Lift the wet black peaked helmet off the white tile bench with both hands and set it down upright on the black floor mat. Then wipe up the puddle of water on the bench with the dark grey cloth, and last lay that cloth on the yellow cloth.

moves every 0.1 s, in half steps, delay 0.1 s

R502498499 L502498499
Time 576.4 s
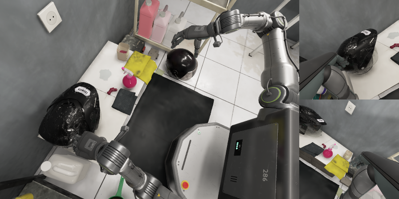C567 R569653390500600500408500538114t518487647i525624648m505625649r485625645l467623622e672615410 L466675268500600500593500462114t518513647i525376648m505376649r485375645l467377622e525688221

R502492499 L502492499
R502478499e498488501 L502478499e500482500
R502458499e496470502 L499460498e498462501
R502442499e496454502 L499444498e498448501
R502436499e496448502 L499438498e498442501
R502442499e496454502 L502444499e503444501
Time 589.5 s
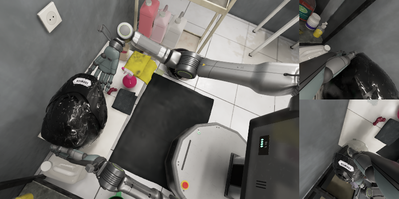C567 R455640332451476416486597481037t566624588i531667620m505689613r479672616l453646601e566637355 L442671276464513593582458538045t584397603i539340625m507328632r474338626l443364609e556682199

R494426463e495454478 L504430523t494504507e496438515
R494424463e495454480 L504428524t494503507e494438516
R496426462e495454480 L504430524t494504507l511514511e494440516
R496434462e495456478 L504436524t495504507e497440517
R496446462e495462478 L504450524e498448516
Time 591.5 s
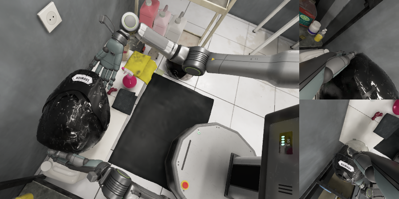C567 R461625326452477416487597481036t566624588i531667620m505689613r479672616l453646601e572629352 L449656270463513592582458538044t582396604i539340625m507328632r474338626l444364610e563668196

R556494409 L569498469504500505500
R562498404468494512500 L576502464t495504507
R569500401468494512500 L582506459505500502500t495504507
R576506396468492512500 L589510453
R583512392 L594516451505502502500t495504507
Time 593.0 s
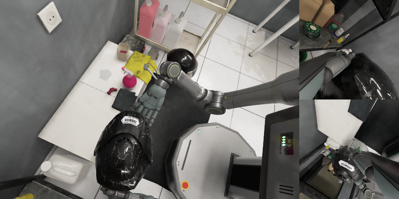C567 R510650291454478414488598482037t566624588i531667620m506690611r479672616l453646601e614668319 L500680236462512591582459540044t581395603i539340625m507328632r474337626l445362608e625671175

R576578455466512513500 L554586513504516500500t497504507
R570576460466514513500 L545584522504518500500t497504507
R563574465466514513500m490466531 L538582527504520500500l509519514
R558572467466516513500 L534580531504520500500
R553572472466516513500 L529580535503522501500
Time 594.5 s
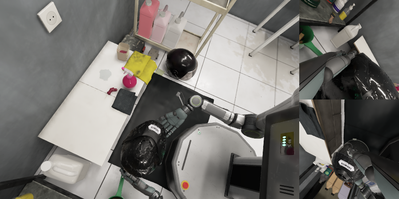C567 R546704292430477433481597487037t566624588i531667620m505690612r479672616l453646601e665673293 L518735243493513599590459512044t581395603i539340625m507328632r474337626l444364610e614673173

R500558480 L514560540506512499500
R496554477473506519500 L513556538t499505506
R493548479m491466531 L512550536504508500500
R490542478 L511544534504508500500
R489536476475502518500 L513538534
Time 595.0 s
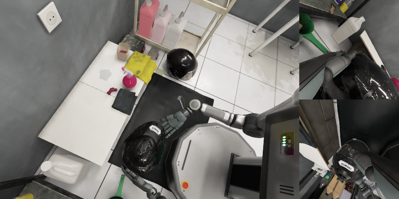C567 R549717294426476437479597487037t566624588i531667620m505690612r479672616l453646601e666673294 L519748246497513599591459508044t581396603i539340625m507328632r474337626l444364610e602674176

R489532474 L513534534
R489528474 L513526534506506499500
R486522473 L512520532l509519512
R486518473 L512514532504506500500
R485514472477498517500 L513510529
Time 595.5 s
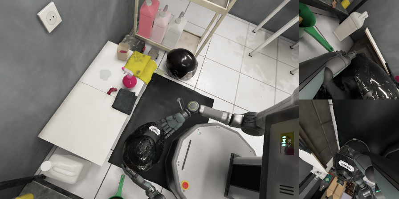C567 R550725295425475439479597486037t566624588i531667620m505689612r479672616l453646601e665673296 L519757247499513599591458506044t582396603i539340625m507328632r474337626l444364610e591674180

R487508471 L513504529l509518512
Rm492466531
Ll507518512
Rm494467530 Lt497503506
hold
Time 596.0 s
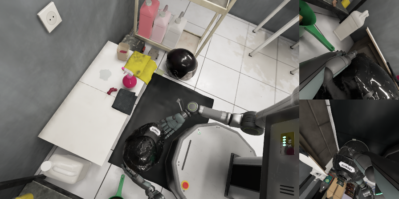C567 R551728295424475440480597485036t566624588i531667620m503688613r479672616l453646601e664673297 L519759247499513599591459506045t583397603i539340625m507328632r474337626l446364611e587674181

Lt496503506l506517512
R484494470m495467530 L513494529t495502506
R492494477 L510494526t495502506l506517512
R501494488 L503494521t495502506l505517512
R514494502 L495494513507504497500
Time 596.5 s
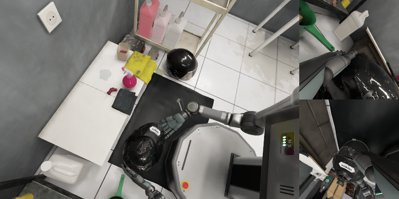C567 R551728296424475440480597485036t566624588i531667620m504688614r479672616l453646601e664673297 L519759247499513599591459506045t584396603i539340625m507328632r474337626l445364611e587674181

R524492515m494467528 L487492506509504496500
R532486527m495472522 L479488498511502495500l507514509
R539486537m498479514 L474484492513500494500l507512508
R544486544m499494504 L475470489511498495500t500498498l506508505
R543486546493500510500m499502498 L480458489509498496500t502497495l504503502
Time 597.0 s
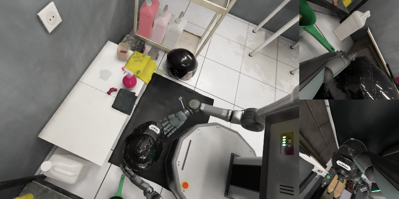C567 R556727300426468440475595480020t566624588i531667620m499656643r479672616l453646601e667673303 L516758246500509600590457504047t579399609i539340625m507328632r474337626l447374617e582673181

R528484542506496508500m505523484 L486442489t503498495l502502501
R508482533520492511500m506522482 L486428489t502499497l500499500
R488478527534488513500m505518484 L486412489l499497498
R475476527546484514500m502509491 L484398483l498495497
R467472528556482517500m501505495 L484390483l497493494
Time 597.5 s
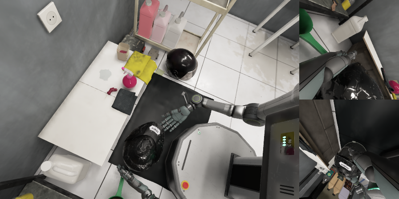C567 R561724307431468436470594485031t566624588i531667620m504677627r479672616l453646601e671672309 L512747244499506600589455503044t582396603i539340625m507328632r474337626l448373617e593674175

R461466531563478518500 L486388484l497493494
R458460532566476521500m500501499 L486388498502502505500
R453454532568474520500 L483386512502504514500l498497498
R450448531569472522500 L477384528503506525500
R448444530567472522500 L474386540504510533500
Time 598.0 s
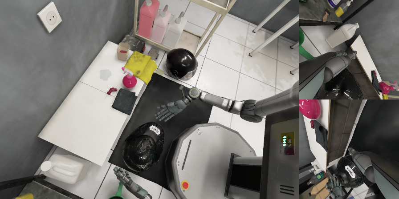C567 R554719312445491417458589518033t566624588i531667620m505683621r479672616l453646601e668673315 L509726242500506600590457503044t582396603i539340625m507328632r474337626l445364610e605673168

R445440529567470522500 L471388548504512538500
R440434527565468523500 L469388553504514538500
R437428526566468521500 L467388554504514538500
R435422525566466521500 L465388553504516538500
R432416524566466521500 L463390554504518538500
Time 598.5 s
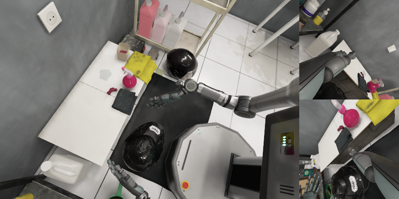C567 R543709318462524411439566544033t566624588i531667620m505683621r479672616l453646601e659673320 L504704251506506600598480495044t582396603i539340625m507328632r474337626l444363610e603674170

R427412522565466519500 L460392553504518538500
R422404522565466517500 L460392553504518538500
R418398524566466514500 L458392554501518537500
R414388523567466513500 L458390554501520537500
R410380525570466510500 L457392555501520537500
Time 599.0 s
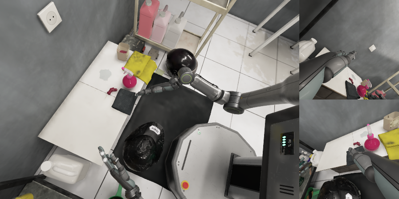C567 R529693323477559422421535550033t566624588i531667620m505683621r479672616l453646601e642673325 L496683262517507598598506483044t582396603i539340625m507328632r474337626l444363610e591674174

R406372525569470506500 L456392553502520534500
R404366526569472502500 L456392553502520534500
R406362525565476499500 L458394552501520532500
R409358526564480495500 L459396549501520530500
R415360525558484492500 L461404546500518529500
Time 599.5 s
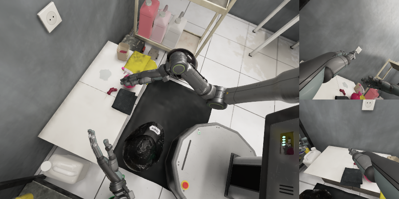C567 R511671329487588454410509543033t566624588i531667620m505683621r479672616l453646601e613666328 L488662272529512595591529469044t582396603i539340625m507328632r474337626l444363610e572671178

R421366525552490490500 L464412542501516526500
R430376520547494488500 L467422539501514522500
R440388518541496488500 L472428535500512520500
R449404514534498489500 L476438529500510515500
R459420512529498491500 L480446524500508515500
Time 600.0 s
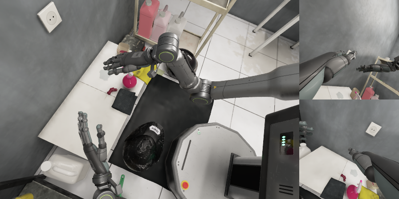C567 R496646336496599486407501537033t566624588i531667620m505683621r479672616l453646601e583650327 L481646281537518591580543459044t582396603i539340625m507328632r474337626l444363610e554665183

R472442510520498495500 L486460517500506511500
R485464505512498497500 L492474510
hold
hold
hold
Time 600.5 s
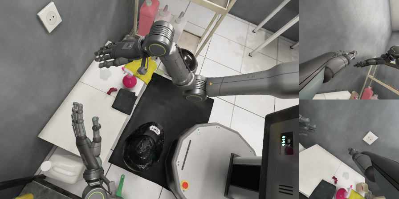C567 R490635338500600500407500536033t566624588i531667620m505683621r479672616l453646601e573642326 L478639284539521590575549456044t582396603i539340625m507328632r474337626l444363610e547662186

hold
hold
hold
R501500502
hold
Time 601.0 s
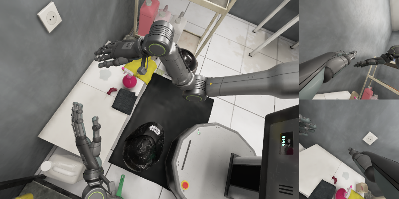C567 R490635338500600500407500536033t566624588i531667620m505683621r479672616l453646601e572642326 L478639284539520590575549456044t582396603i539340625m507328632r474337626l444363610e547662186

hold
hold
hold
Rt506497502i500501499m500499501
Rt524475515i498490509m500491508r500497503l500499501
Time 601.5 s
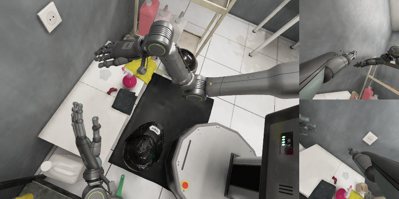C567 R490635338500600500407500536033t566624588i531667620m505683621r479672616l453646601e573642326 L478639284539520590575549456044t582396603i539340625m507328632r474337626l444363610e547662186

Rt524441538i496477519m500472520r502486513l502495505
Rt495410552i495466523m500460521r504477519l507489512
Rt442396545i496477514m500463516r505463522l512480518
Rt432421522i498482508m500474509r503475514l510486513
Rt456457503i499492503m500483504r502481508l505493506
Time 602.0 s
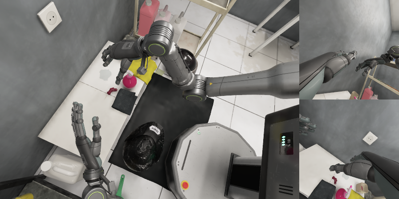C567 R490635338500600500407500536087t569532645i526632645m505642645r483647637l460635614e573642326 L478639284539520590575549456044t582396603i539340625m507328632r474337626l444363610e547662186

Rt485482496r501490503l503495504
Rt491494498
R500500500 L502500499
R500508500e502510499 L502508499e498508501
R502518499e502520499 L502518499e498518501
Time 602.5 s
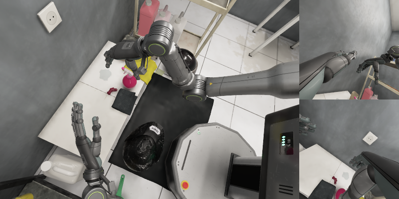C567 R490635338500600500407500536114t519487647i525624648m505625649r485626645l467622623e573642326 L478639284539520590575549456044t582396603i539340625m507328632r474337626l444363610e547662186

R502532499e500534500 L500530500e498532501
R502542499e500544500 L501542502e496544502
R502552499e502554499 L501552502e499552503
R502562499e505560498 L503562501e501556502
R503564501e505562498 L502564499e501556502
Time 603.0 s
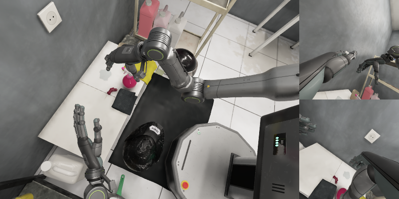C567 R490642338500600500407500536114t518487647i525624648m505625649r485626645l467621623e573648326 L478645284539520590575549456044t582396603i539340625m507328632r474337626l444363610e547668186

R501562502e504560498 L502560499e500556500
R501556502e502558499 L502556499e498556501
R502554499e500556500 L502554499e498556501
R502556499e500558500 L500556500e498556501
R502556499e502558499 L500558500e498556501
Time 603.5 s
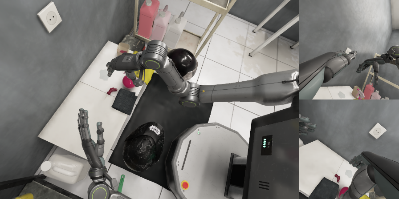C567 R490654338500600500407500536114t518487647i525624648m505625649r485626645l467621623e573660326 L478658284539520590575549456044t582396603i539340625m507328632r474337626l444363610e548679186

R502556499e500558500 L500556500e498556501
R500556500e500558500 L502556499e498556501
R500554500e500558500 L503552501e498556501
R501556502e500558500 L503554501e498556501
R503554501e500556500 L500552500e498556501
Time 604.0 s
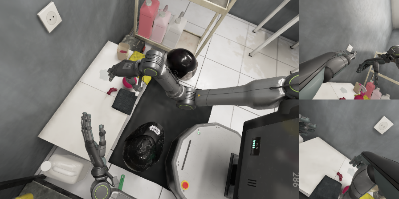C567 R490666338500600500407500536114t518487647i525624648m505625649r485626645l467621623e573671326 L478669284539520590575549456044t582396603i539340625m507328632r474337626l444363610e548691186

R503554501e500558500 L500556500e498556501
R502552499e500556500 L500554500e498556501
R502554499e500556500 L502554499e498556501
R500554500e500556500 L502554499e498556501
R500554500e500556500 L502552499e498556501
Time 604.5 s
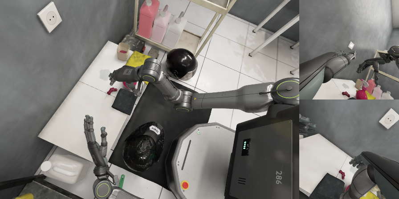C567 R490677338500600500407500536114t518487647i525624648m505625649r485626645l467621623e573683326 L478680284539520590575549456044t582396603i539340625m507328632r474337626l444363610e548702186

R500556500e500558500 L500554500e498556501
R502554499e500558500 L501554502e498556501
R502554499e500558500 L501554502e498556501
R502554499e500558500 L503554501e498556501
R500554500e500558500 L502554499e500556500
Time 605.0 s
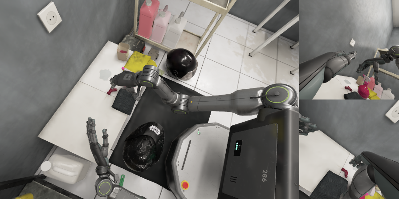C567 R490688338500600500407500536114t518487647i525624648m505625649r485626645l467621623e573694326 L478691284539520590575549456044t582396603i539340625m507328632r474337626l444363610e548713186

R501550502e498554501 L502550499e498556501
R501542502e495550504 L500544500e496554500
R503530501e495540504 L500532500e496544500
R502518499e496526502 L500518500e496528500
hold
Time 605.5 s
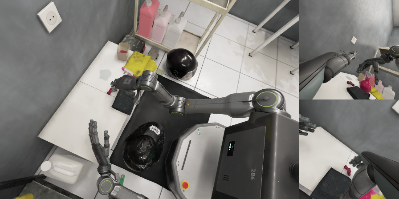C567 R490698338500600500407500536114t518487647i525624648m505625649r485626645l467621623e573704326 L478701284539520590575549456044t582396603i539340625m507328632r474337626l444363610e547724186

R500502500
hold
hold
R500502500t500503501i500498501l499499501
R500514500t500507501i500493501m500496500r500496500l500497502
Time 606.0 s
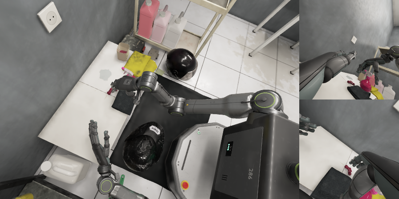C567 R490699338500600500407500536114t518487647i525624648m505625649r485626645l467621623e573705326 L478702284539520590575549456044t582396603i539340625m507328632r474337626l444363610e547726186

R500528500t500510501i500490501m500492500r500492500l500494503
R500542500500502500500t500510500i500489500m500490500r500490500l500492504
R498550501t500510500i500490500m500490500r500490500l500492503
R498556501t500510500i500490500m500490500r500490500l500492503
R499558503t500511500i500490500m500489500r500490500l500491502
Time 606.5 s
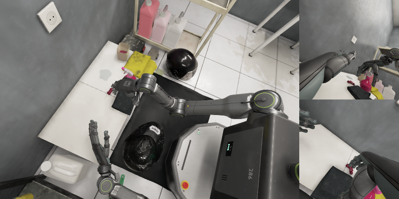C567 R490705338500600500407500537093t518501648i525610649m505614649r485614645l467612628e575708324 L478702284539520590575549456044t582396603i539340625m507328632r474337626l444363610e547726186

R499558503t500511500i500490500m500489500r500489500l500492501
R498554501t500504500i500496500m500489500r500489500l500494500
R500548500t500503500i500496500m500495500r500495500l500496500
R500544500t500502500i500497500m499496500r500496500
R500538500t500503500
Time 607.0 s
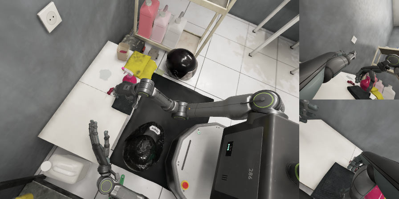C567 R489716338501600500407501537067t518513648i525598649m505598649r485599645l467600630e580713321 L478702284539520590575549456044t582396603i539340625m507328632r474337626l444363610e547726186

R502532499t500503500m500498500
R502520499t500510499i500494499m500496499
Rt500501500i500499500m500499500
Rt500498500i500501500
Ri500503500
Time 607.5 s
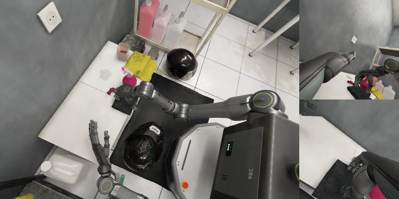C567 R489722338500600500407500537055t518520648i525592649m505594649r485597645l467599630e582715320 L478702284539520590575549456044t582396603i539340625m507328632r474337626l444363610e547726186

Rm500501500
hold
hold
R500502500
R500506500
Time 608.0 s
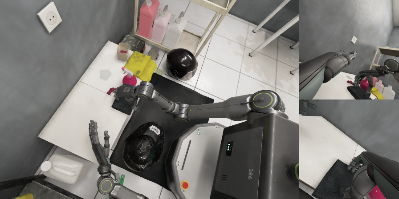C567 R489722338500600500407500537061t518516648i525595649m505596649r485597645l467599630e583715320 L478702284539520590575549456044t582396603i539340625m507328632r474337626l444363610e547726186

R500510500
R501512502
R503512501
R503512501
R502512499
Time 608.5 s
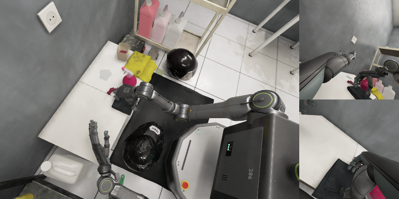C567 R489724338500600500407500537061t518516648i525595649m505596649r485597645l467599630e583716319 L478702284539520590575549456044t582396603i539340625m507328632r474337626l444363610e547726186

R500514500
R500498500
hold
Rt499500500i500501501
hold
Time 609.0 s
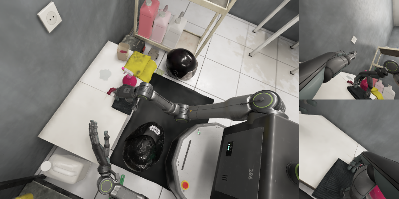C567 R489724338500600500407500537062t518516648i525595649m505595649r485597645l467599630e584716319 L478702284539520590575549456044t582396603i539340625m507328632r474337626l444363610e547726186

hold
hold
Rt500501500
R503502501t500504500i500496499m500496500r500496500l500496500
Rt500505500i500495499m500495500r500495500l500495500
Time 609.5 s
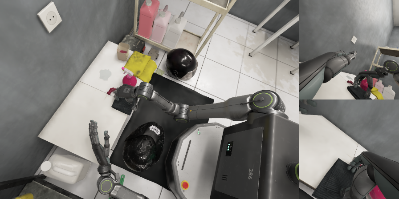C567 R489724338500600500407500537062t518516648i525595650m504596649r485597645l467599630e583716319 L478702284539520590575549456044t582396603i539340625m507328632r474337626l444363610e547726186

R502504499t500505500i500495500m500495500r500495500
Rt500504500i500495500m500495500r500495500l500495500
R500504500t500504500i500495500m500495500r500495500l500495500
Rt500504500i500495500m500495500r500495500l500495500
Rt500505500i500495500m500496500r500495500l500495500
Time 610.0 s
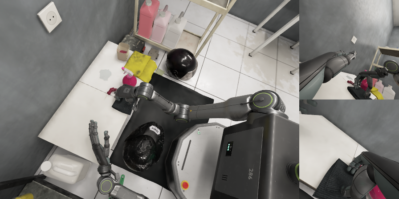C567 R489724338500600500407500537050t518521648i525588649m505588649r486589645l467591630e584716319 L478702284539520590575549456044t582396603i539340625m507328632r474337626l444363610e547726186

R502504499t500505500i500495500m500496500r500495500l500495500
Rt500505500i500495500m500496500r500495500l500495500
R502506499t500505500i500495500m500496501r500495500l500495500
Rt501506500i500495500m500496501r500495500l500495500
Rt501506500i500495500m500496500r500495500l500495500
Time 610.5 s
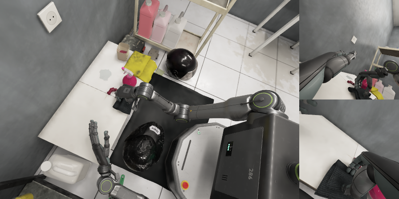C567 R489724338500600500407500537038t517526648i525581649m505582649r486581645l467583630e584716319 L478702284539520590575549456044t582396603i539340625m507328632r474337626l444363610e547726186

Rt500506500i500495500m500495500r500495500l501495500
R503504501t500506500i500495500m500495500r500495500l501494500
Rt500506500i500494500m500495500r500495500l500495500
R503506501t500507500i500494500m500495500r500495500l500495500
Rt500507499i500494499m500495500r500495500l500495500
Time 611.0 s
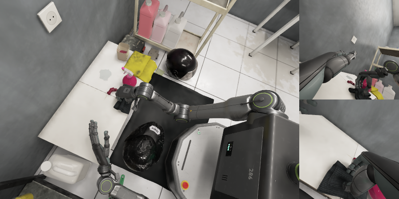C567 R489724338500600500407500537023t518533649i525574649m505574649r486573645l467574630e584716319 L478702284539520590575549456044t582396603i539340625m507328632r474337626l444363610e547726186

R502504499t500507499i500494499m500495500r500495500l500495500
Rt500507499i500494500m500495500r500495500l500495500
Rt500502499m500495500r500495500l500495500
R502506499i500494499m500495500r500495500l500494500
Ri500492499m500494500r500495500l500494500
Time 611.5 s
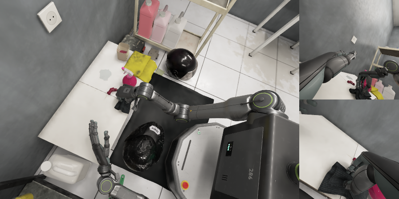C567 R489724338500600500407500537013t517537649i525568650m504568649r486565645l467566630e584716319 L478702284539520590575549456044t582396603i539340625m507328632r474337626l444363610e547726186

R503506501m500494500r500495500
Ri500499500m500494500r500495500l501497500
Ri500500499m500493499
Rt501512497i500493497m501497498
R502504499t502526492i499485495m501494496
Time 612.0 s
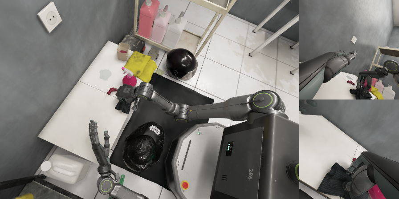C567 R489724338500600500407500537012t518533649i525565650m504562650r485558645l467560630e584716319 L478702284539520590575549456044t582396603i539340625m507328632r474337626l444363610e547726186

Rt504539485i498478491m501491494
R502504499t504540484i497478491m501489495
Rt505540484
Ri497478490m501488494
Rt504541483i494479491m500487494
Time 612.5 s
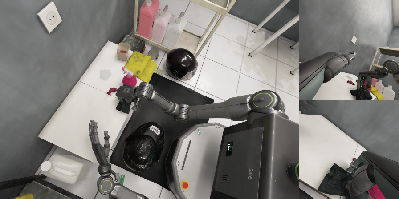C567 R489724338500600500407500537007t518537648i529561650m505563650r485558645l467559630e583716319 L478702284539520590575549456044t582396603i539340625m507328632r474337626l444363610e547726186

hold
Rt505541483i497477490m501486494
R503506501t505542482i496477489
Rm503486493
Ri497476489
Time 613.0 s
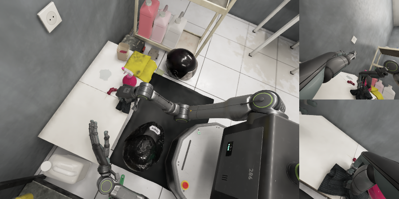C567 R489724338500600500407500537006t517537648i525561650m503561650r485557645l467559630e583716319 L478702284539520590575549456044t582396603i539340625m507328632r474337626l444363610e547726186

Rt505543482m502486493
hold
Ri496477489
Rm501485493
hold
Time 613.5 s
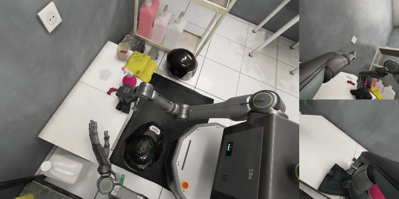C567 R489724338500600500407500537006t518537649i526560650m504562650r485557645l467559630e583716319 L478702284539520590575549456044t582396603i539340625m507328632r474337626l444363610e547726186

hold
hold
R503486501
R501464502
R488440503504498500500
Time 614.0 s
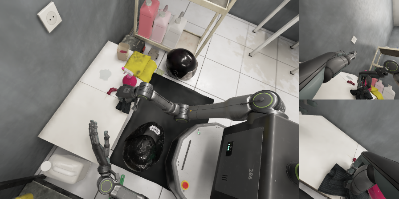C567 R489724338500600500407500537006t517537649i525561650m501561650r485557645l467559630e583716319 L478702284539520590575549456044t582396603i539340625m507328632r474337626l444363610e547726186

R471424504510494502500
R441424509518488505500
R415434521524482505500
R397448540528478503500
R392460557524480500500
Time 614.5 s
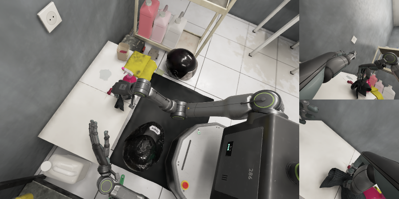C567 R482712340498600507405496532006t517537649i525561650m501561650r485557645l468559630e575709322 L478702284539520590575549456044t582396603i539340625m507328632r474337626l444363610e547726186

R395474578513486501500
R403486596500496504500
R411498610486506508500
R423508620474512511500
R439518628472514510500
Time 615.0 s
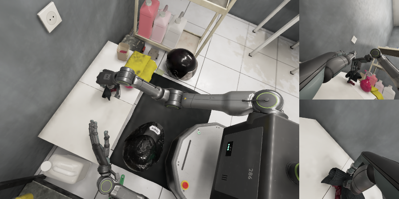C567 R461707355498599515403494524006t517537649i525562650m501561650r485557645l468559630e563692335 L478702284539520590575549456044t582396603i539340625m507328632r474337626l444363610e547726186

R457526633474514510500t505543482
R478532631481510506500
R492538620488506503500
R502544593494502501500
R505548564
